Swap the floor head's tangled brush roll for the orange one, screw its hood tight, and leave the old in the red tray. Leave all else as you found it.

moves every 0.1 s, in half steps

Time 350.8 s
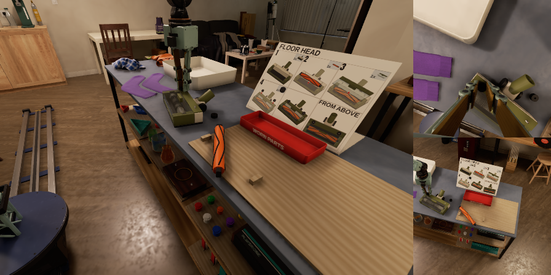C534 R479573470500600500582500442025e400407437

R500500500500422500500
R500500500500420500500
R500500500500420500500
R500500500500420500500
R500500500500420500500
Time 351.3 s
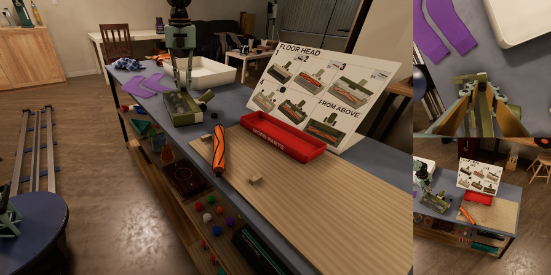C534 R479573470500600500599500516025e400407437

R500500500500420500500
R500500500500420500500
R500500500500420500500
R500500500500420500500
R500500500500420500500
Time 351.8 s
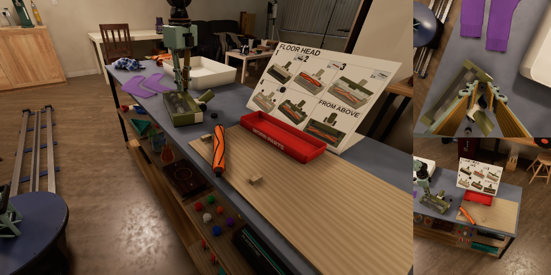C534 R479573470500600500559500581025e400407437

R500500500500420500500
R500500500500420500500
R500500500500422500500
R500500500500422500500
R500500500500420500500
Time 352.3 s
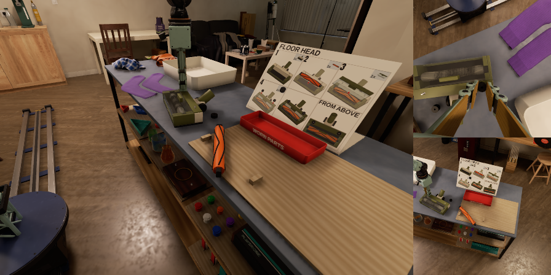C534 R479573470500600500486500599025e400407437

R500500500500420500500
R500500500500420500500
R500500500500420500500
R500500500500420500500
R500500500500420500500
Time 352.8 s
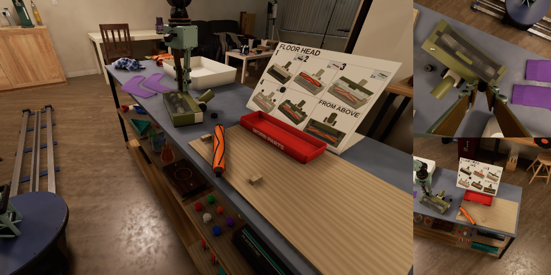C534 R479573470500600500425500567025e400407437

R500500500500420500500
R500500500500420500500
R500500500500422500500
R500500500500420500500
R500500500500420500500
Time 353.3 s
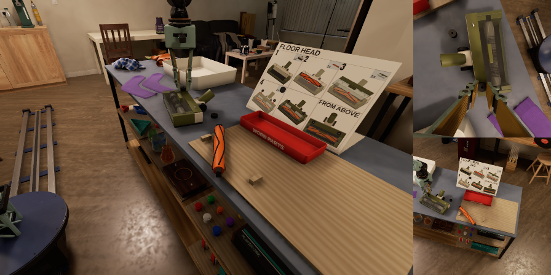C534 R479573470500600500401500487025e400407437

R500500500500422500500
R500498500500442500500
R500496500500474500500
hold
hold
hold
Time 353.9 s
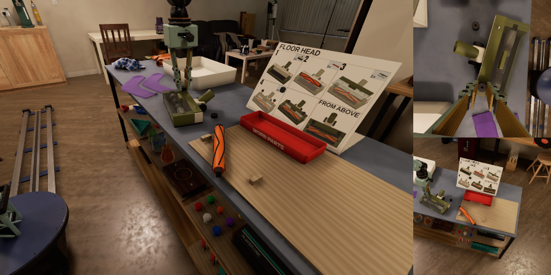C534 R479573470500600500411500455025e400406437

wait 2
R502486501
R510474506
R535478516500502500500
R562498525
R578522531
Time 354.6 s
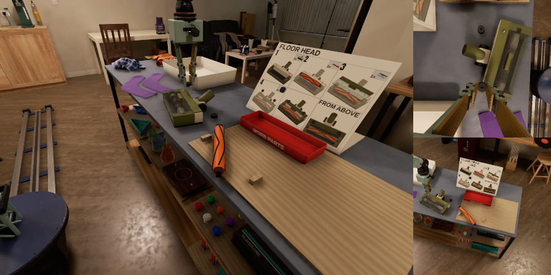C534 R486569473499600500410499455025e402410438

R577540532501502498500
R551566522
R521578509503502495500
R505564503
R500538500501502496500
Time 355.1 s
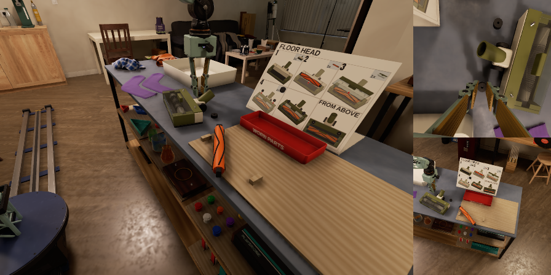C534 R497584477499600500410499457025e411428441

R500520500
R500514500500500500517
hold
R500504500
hold
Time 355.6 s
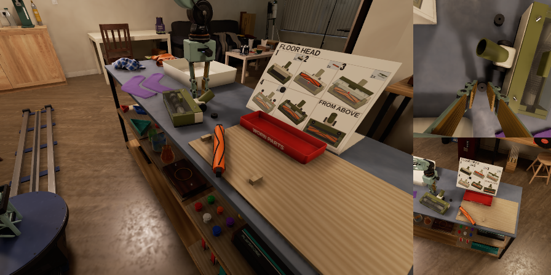C534 R497587477500600500410500457038e412430442

hold
hold
hold
hold
R500482500
R500460500
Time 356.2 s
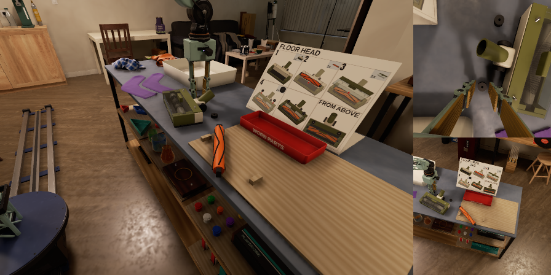C534 R497585477500600500410500457042e412429442

R498430499
R497414497500500500488
R493422489496500499500
R487446481489502499500
R480470472477506500500
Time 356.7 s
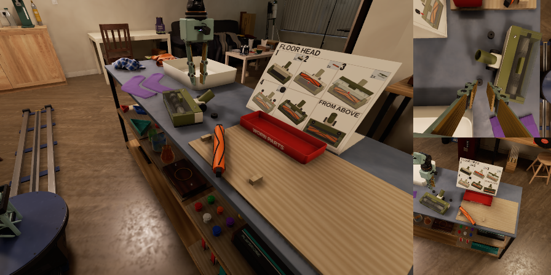C534 R495567474502600496409500458030e405415440

R476480465467508498500
R473488461461508494500
R472492456459506492500
R470494456460506490500
R470494456460506490500
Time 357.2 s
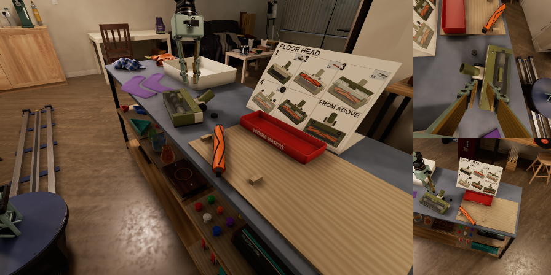C534 R487564463507593465406494466030e399412448

R470492456460504488500
R472494458459502486500
R470494458459502484500
R471494460460500482500
R476496463466498482500
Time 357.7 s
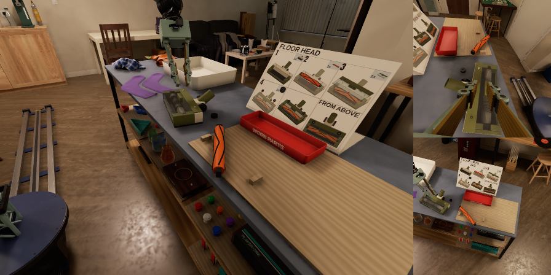C534 R479562451519575437405498469030e394413459

R479496468471496485500
R486496479479498491500
R493498489486500495500
R497500495491500498500
R499502498496500499500
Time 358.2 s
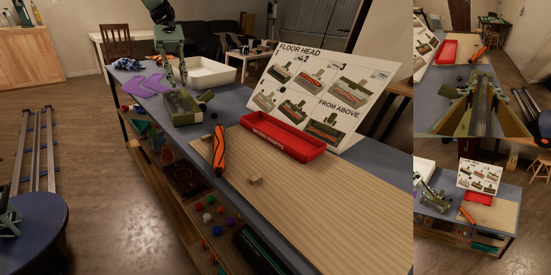C534 R477561447525565429406500467030e392415464

R500502500
hold
hold
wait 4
R501510496
R502522493
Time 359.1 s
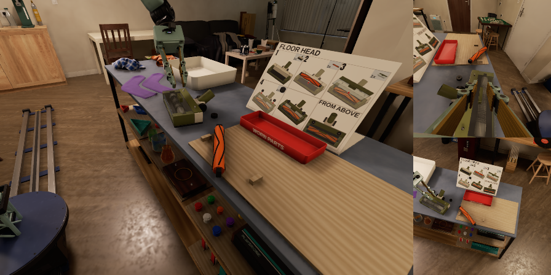C534 R477561447525565428406500467030e392417465

R504538491
R503546489
R502540493
R501528498
R501518502
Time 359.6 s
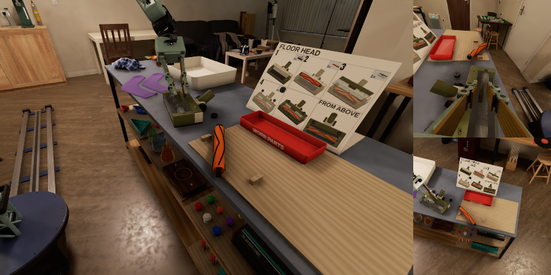C534 R477572445525565428405500468030e396424466

R500512500
hold
hold
hold
R500500500500500500470
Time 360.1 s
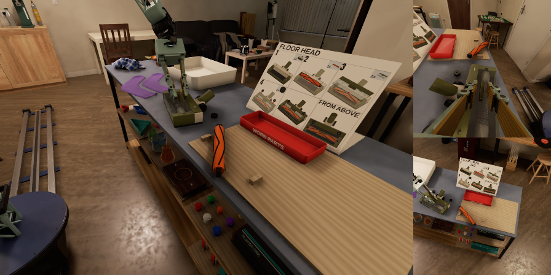C534 R477573445525565428406500467030e397424466

hold
hold
hold
hold
hold
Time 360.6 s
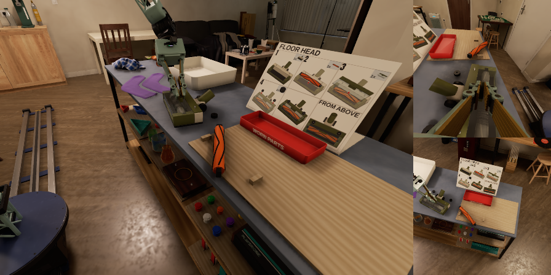C534 R477573445525565428406500467011e397424466

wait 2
R500484500
R500466500
R503438497
R511424487
R531440461499496502500
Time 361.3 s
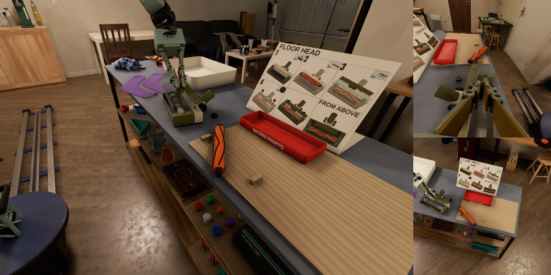C534 R478564444526565428406500467011e393416462

R552472437497490505500
R564496421495488503500
R566500419496488501500
R567502418496486501500
R567504416496486501500
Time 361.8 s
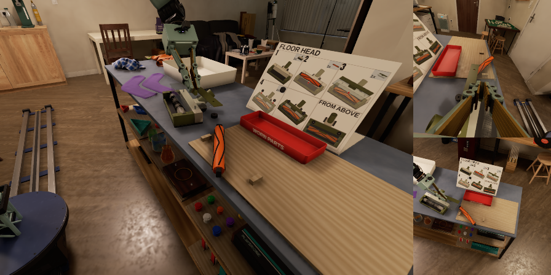C534 R495558423529565430409495458011e401414448

R567504416496486501500
R565504417496486501500
R566504419496486501500
R568504418496484501500
R566504419496484501500
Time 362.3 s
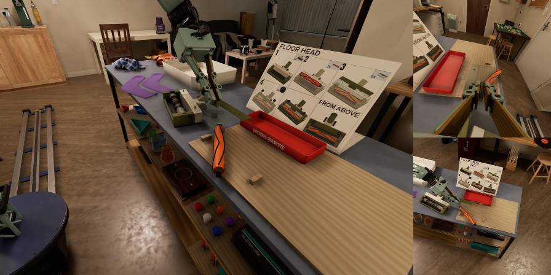C534 R513559401535564431415490448011e409417432

R565504417498486501500
R568504418498486501500
R568502418496486501500
R566502419496486501500
R566504419496484501500
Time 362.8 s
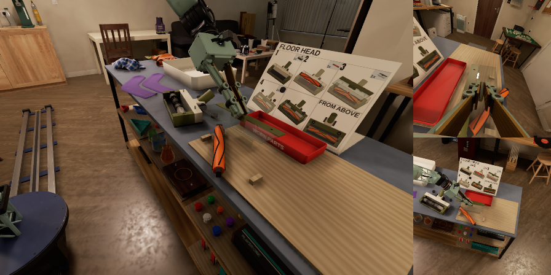C534 R531560378540563434422485439011e416422416

R567506416498484501500
R568504418498486501500
R566502419496486501500
R568504418496484501500
R567504416496484499500
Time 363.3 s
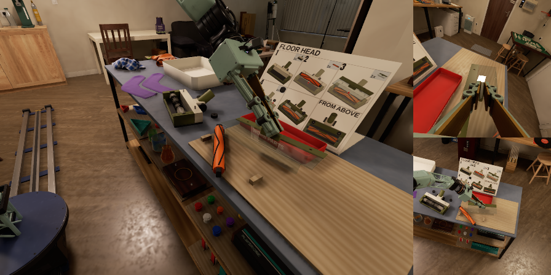C534 R549561355544564437430481431011e423430400

R568502418498484499500
R568504418498484499500
R567502416496486499500
R568504418496486499500
R568506420496486499500
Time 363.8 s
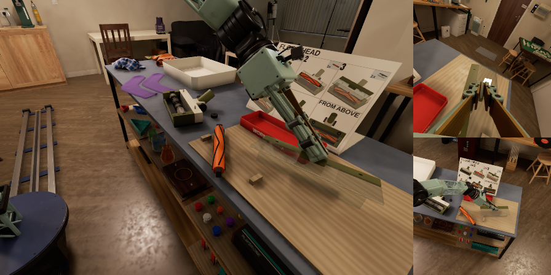C534 R566562335549564441438477425011e428441383

R561520426496486499500
R552538437496486499500
R531560461
R512572484
R504556499
